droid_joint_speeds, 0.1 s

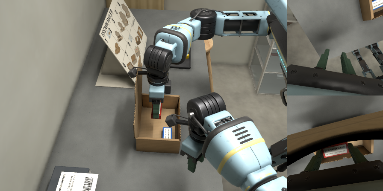R joints 115 4 -84 70 86 -96 66, 552 19 135, -1 -1 -100, -1 -100 1, 71. L joints 118 60 -81 120 95 -98 25, 432 274 174, 0 -1 -100, -58 -81 1, 34. Torso joints 399. Base. Camera 544 815 901, 5 -74 -67, -100 -7 1

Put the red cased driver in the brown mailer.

[-0.37, -0.22, -0.16, -0.31, -0.29, 0.32, -0.08, 0.44, 0.00, 0.02, 0.00, 0.01, 0.00, 0.00, -0.01, 0.69, 0.000, 0.000, 0.000, 0.00]
